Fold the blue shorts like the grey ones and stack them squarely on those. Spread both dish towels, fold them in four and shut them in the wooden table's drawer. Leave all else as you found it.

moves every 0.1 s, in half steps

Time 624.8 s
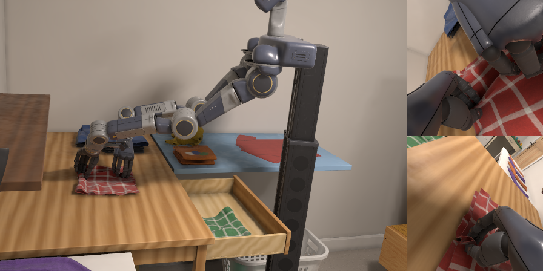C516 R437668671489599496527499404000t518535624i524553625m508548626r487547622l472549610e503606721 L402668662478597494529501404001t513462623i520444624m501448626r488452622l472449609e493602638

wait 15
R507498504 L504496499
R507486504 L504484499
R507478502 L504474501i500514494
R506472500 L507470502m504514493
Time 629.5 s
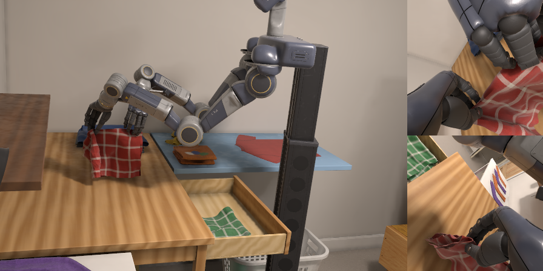C516 R445624675475597493527500404000t518535624i524552625m508549626r487547622l472549610e509613723 L410624665468595493529503404000t514461623i521443624m501447627r488452622l472449609e499609641

B485496500
B474493500
B463491500
B455489500
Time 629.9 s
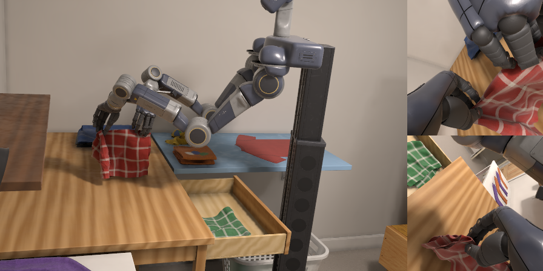C516 R455625677475597494527500404000t518535624i524552625m508549626r487547622l472549610e519613725 L420625667469595494529503404000t514461623i521443624m501447627r488452622l472449609e510610643

B448488500
B443486500
B439485500
B438485500
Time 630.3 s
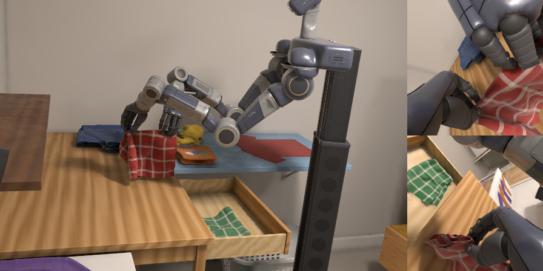C516 R481624682475597494527501404000t518535624i524552625m508549626r487547622l472549610e545613730 L446624672468595494529503404000t514461623i521443624m501447627r488452622l472449609e535609648

R502498501498500501500 B437485500
B438485500
B441486500
B446487500
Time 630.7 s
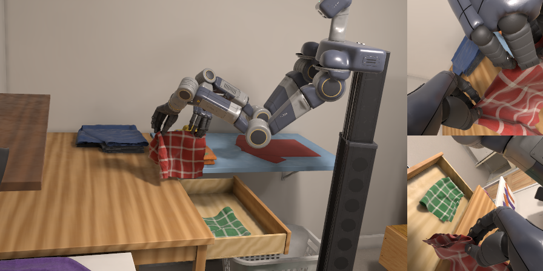C516 R509624688475596493527500404000t518535624i524552625m508549626r487547622l472549610e572613736 L474624678468595493529503404000t514461623i521443624m501447627r488452622l472449609e562609653

B452488500
B460490500
B469492500
B479495500
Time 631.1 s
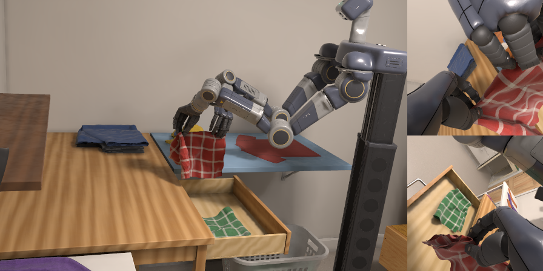C516 R527624692475596493527500404000t518535624i524552625m508549626r487547622l472549610e591612740 L493624682468594493529503404000t514461623i521443624m501447627r488452622l472449609e581609657

B489498500
hold
hold
hold
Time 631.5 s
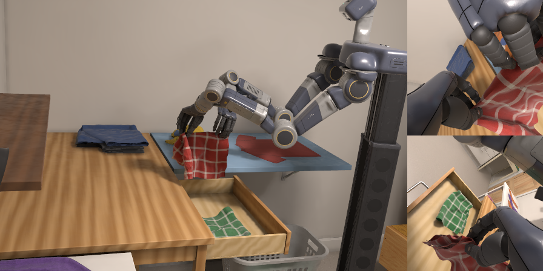C516 R529624692475597493527500404000t518535624i524552625m508549626r487547622l472549610e593612740 L494624682468595493529503404000t514461623i521443624m501447627r488452622l472449609e583609658

hold
hold
hold
hold
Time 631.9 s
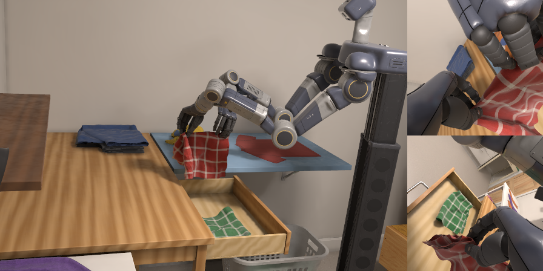C516 R530624692475596493527500404000t518535624i524552625m508549626r487547622l472549610e594613740 L495624682468595493529503404000t514461623i521443624m501447627r488452622l472449609e584609658

hold
R501500502
hold
R504498501
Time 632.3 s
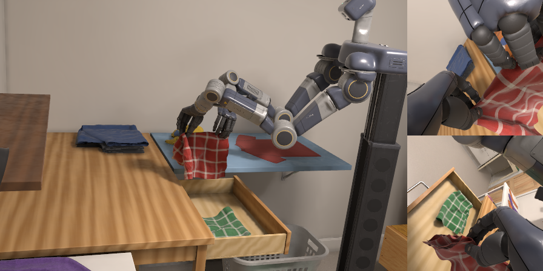C516 R530624692475597493527500404000t518535624i524552625m508549626r487547622l472549610e594613740 L495624682468595493529503404000t514461623i521443624m501447627r488452622l472449609e584609658

hold
hold
hold
hold
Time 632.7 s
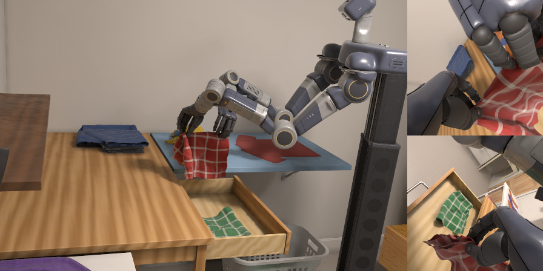C516 R530624692475597493527500404000t518535624i524552625m508549626r487547622l472549610e594613740 L495624682468595493529503404000t514461623i521443624m501447627r488452622l472449609e584609658

R504512515504500499500 L506512513508500500500
R507526527508498498500 L509526525517500502500
R507532533509498495500 L510532528519498503500
R507532533509498495500 L508532529517498502500
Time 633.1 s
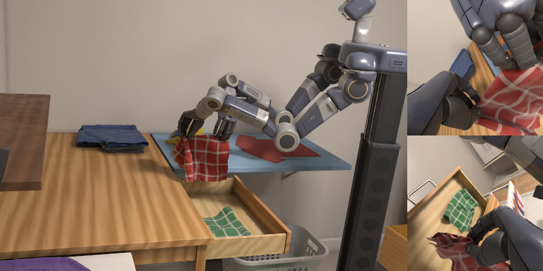C516 R530628696476597496528503404000t518535624i524552625m508549626r487547622l472549610e595614742 L496628686468595501529511405000t514461623i521443624m501447627r488452622l472449609e587613659

R507532533510500497500 L508532529517500502500
R507532533510500497500 L508532529519500503500
R505530528507498496500 L505532526517500502500
R502530524507500496500 L502532522515500502500
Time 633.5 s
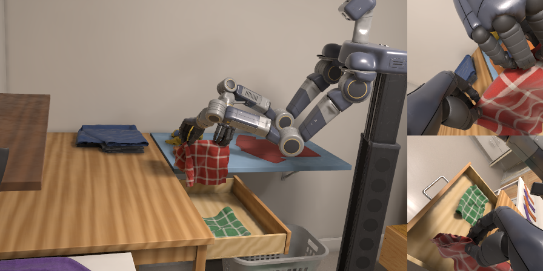C516 R532637704480598503529509405000t518535624i524552625m508549626r487547622l472549610e596616745 L497637693467593515529526408000t514461623i521443624m501447627r488452622l472449609e592617660

R500530523508500498500 L502530522513500503500
R500530523508500498500 L502532522513500503500
R500530523508502498500 L502530522513500503500
R500530525506502498500 L502530522513500503500
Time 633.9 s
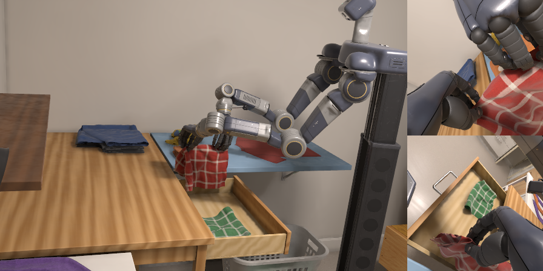C516 R531644709482598509528514405000t518535624i524552625m508549626r487547622l472549610e597617747 L497644698465590525529536411000t514461623i521443624m501447627r488452622l472449609e594618661

R500530525506500498500 L502532522513502503500
R501530520508500498500 L501532520513502503500
R503528512 L503528512511500501500l501501500
R505526505501500498500 L507524502506500500500
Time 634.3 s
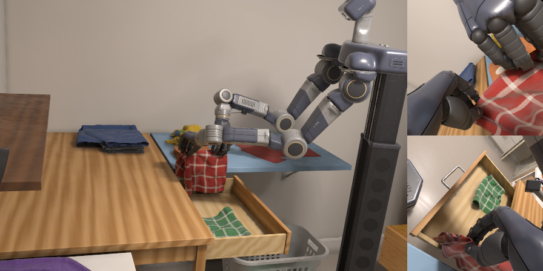C516 R531651713483598513528517406000t518535624i524552625m508549626r487547622l472549610e598618749 L497651703464587534527544415000t514461623i521443624m501447627r488452622l472450609e595619662

R506524500 L508522498504500501500
R510522497501502498500 L507522496504500501500
R512518492 L511518493504502499500
R513514486 L515514488
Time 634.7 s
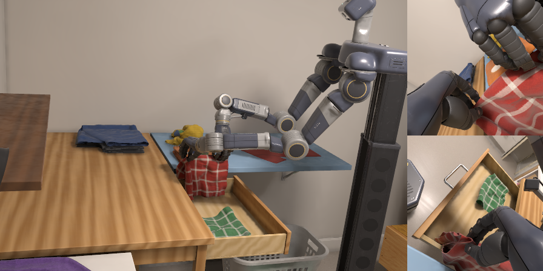C516 R532655713485598514528518406000t518535624i524552625m508549626r487547622l472549610e600620748 L498655702464586536527547416000t514461623i521443624m501447627r488452622l473450609e596620661

R514510484501500502500 L516512483500500500500
R516510483 L514510484
R516512483502498501500 L514510484
R516512483 L516512483
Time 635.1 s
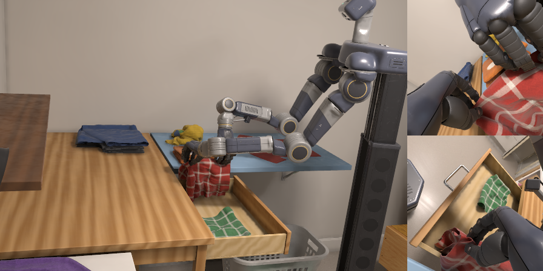C516 R535659709484598515528519406000t518535624i524552625m508549626r487547622l472549610e602621748 L501659698465586537527547416000t514461623i521443624m501447627r488452622l473450609e599622660

R516512483 L516512483
R516514481 L516514483
R516516481 L516516481
R516516481502500499500 L515516479
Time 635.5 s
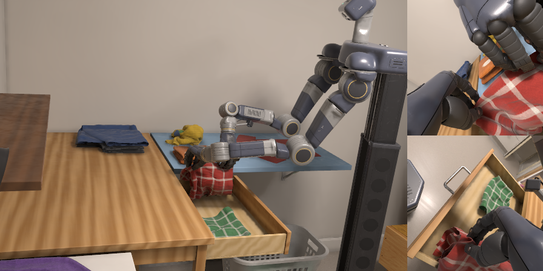C516 R538662705484598515529519406000t518535624i524552625m508549626r487547622l472549610e605623747 L504662694465586537527547416000t514460623i521443624m501447627r488452622l473450609e602624659

R516516481 L515516479
R516516481 L516516481
R516516481501502502500 L514514482
R516514481 L514514484
